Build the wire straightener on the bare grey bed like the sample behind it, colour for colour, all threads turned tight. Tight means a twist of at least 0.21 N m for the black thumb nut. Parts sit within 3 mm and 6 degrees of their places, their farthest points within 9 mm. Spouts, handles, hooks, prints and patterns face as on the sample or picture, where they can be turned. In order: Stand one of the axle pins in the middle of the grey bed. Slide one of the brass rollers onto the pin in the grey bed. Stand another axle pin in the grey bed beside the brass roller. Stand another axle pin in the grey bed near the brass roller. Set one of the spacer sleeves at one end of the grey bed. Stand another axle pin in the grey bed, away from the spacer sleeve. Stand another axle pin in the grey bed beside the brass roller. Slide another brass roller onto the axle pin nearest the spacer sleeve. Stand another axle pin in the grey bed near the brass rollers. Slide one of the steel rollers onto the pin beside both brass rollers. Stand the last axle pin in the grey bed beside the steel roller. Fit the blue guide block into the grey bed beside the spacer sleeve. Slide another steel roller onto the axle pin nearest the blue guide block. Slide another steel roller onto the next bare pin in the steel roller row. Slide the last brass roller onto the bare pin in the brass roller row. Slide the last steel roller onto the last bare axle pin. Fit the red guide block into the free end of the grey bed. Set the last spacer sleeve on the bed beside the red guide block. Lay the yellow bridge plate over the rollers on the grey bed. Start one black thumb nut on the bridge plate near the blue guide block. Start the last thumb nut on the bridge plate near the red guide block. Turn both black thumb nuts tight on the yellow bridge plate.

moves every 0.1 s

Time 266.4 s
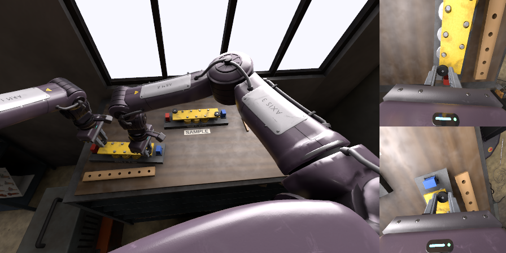C553 R454648329501600500472500404026e522552321 L402648340501600499496499400028e397543273

R502499499500526500500
R502499499500526500500e498502500
R502499499500525500500e497500500
R501500499500524500500e497498500
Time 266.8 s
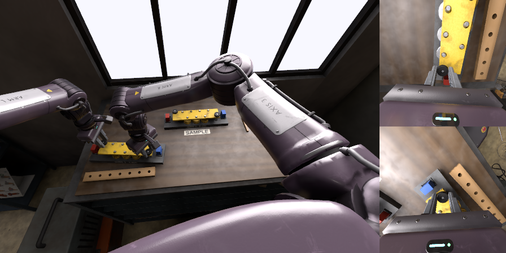C553 R454649329501600500439500421029e522552321 L402648340501600499496499400028e397543273

R501500499500522500500
R501499499500514500500
hold
hold
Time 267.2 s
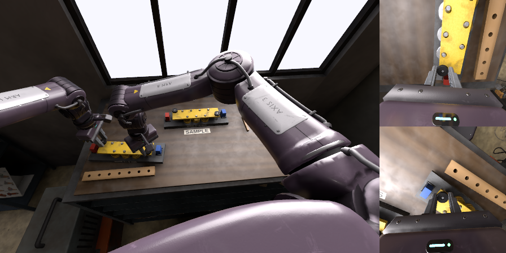C553 R454647329501600500424500435027e522551321 L402647340501600499496499400028e397542273

hold
hold
R502499499501514501500
R502499499501527501510 L501499499500499500510
R501499499500519500508 L501499499500499500507
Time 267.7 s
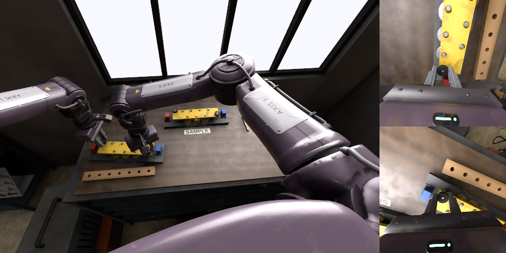C552 R454647329500600500415500448027e523553322 L402647340501600499496499400028e397542273

hold
R501499500500502500500
hold
hold
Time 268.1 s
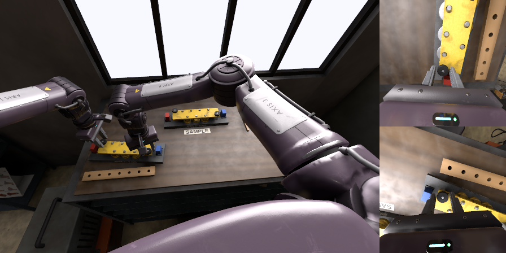C553 R454647329501600500410501457035e523553321 L402647340501600499497499400035e397542273

R502499499 L502498499
R502493499 L502492498
R502485499500500500540 L502485498500500501540
R503476498500500501540e502478500 L500476498501500501540
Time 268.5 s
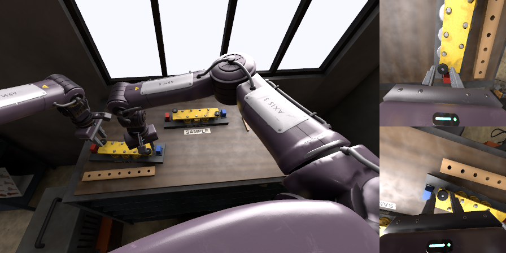C553 R454644329501600500410500457035e524552321 L402644340500600499497499400035e397541272

R506469498500500501540e504472500 L499470496501500500540
R511464498500500500540e509471500 L494464491500500500540
R518464496499500500540e517471501 L490464486
R527473496500500500528e526479504 L484473481
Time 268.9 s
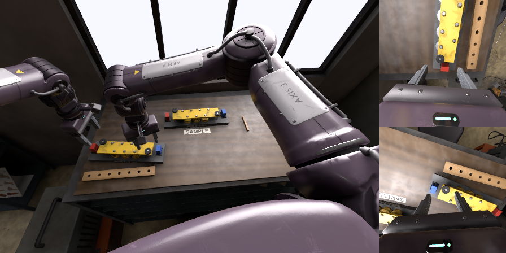C553 R458629328500600500409500457066e529538322 L399629337500600500497500400075e393532266

R534487495e530492506 L479487476
R529495496e526498505 L482496479
R520498498e515498502 L488499485
R511500498 L494499492
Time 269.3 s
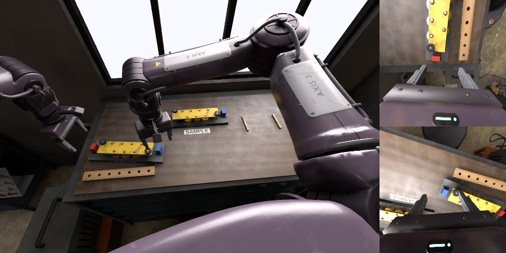C552 R470626327500600500410500457080e541535324 L391626329500600500497500400080e386530258

hold
hold
hold
hold
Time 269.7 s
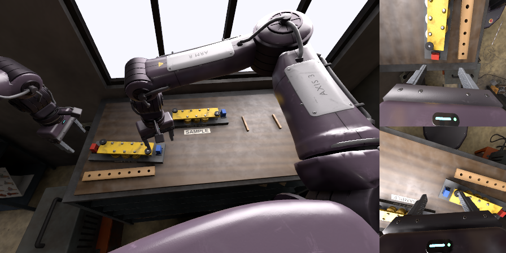C552 R471626326500600500410500457080e541535324 L391626328500600500497500400080e386529258

hold
hold
hold
hold
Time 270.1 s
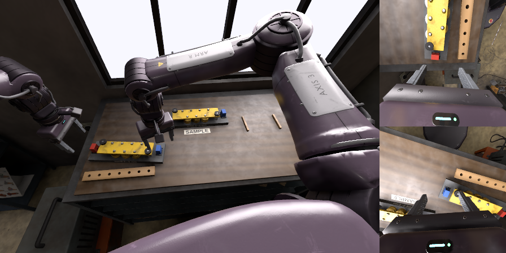C552 R471626326500600500410500457080e541535324 L391626328500600500497500400080e386529258

done
